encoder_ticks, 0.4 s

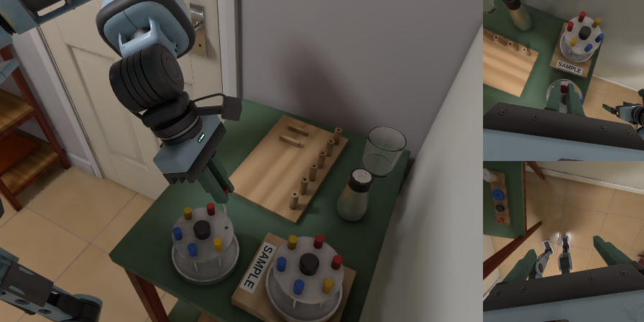R joints 20 -1 -15 114 0 -115 15, 359 -166 765, 0 0 -100, 0 -100 0, 110. L joints 128 39 -110 120 -107 65 -111, 493 130 1029, 43 -12 -89, -28 -96 0, 12. Torso joints 464. Base. Camera 564 -220 1474, -8 68 -73, 99 10 -1
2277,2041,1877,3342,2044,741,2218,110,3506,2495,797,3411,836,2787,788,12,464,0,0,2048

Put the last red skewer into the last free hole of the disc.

2277,2041,1877,3342,2044,741,2218,110,3484,2489,767,3413,790,2762,815,0,464,0,0,2048
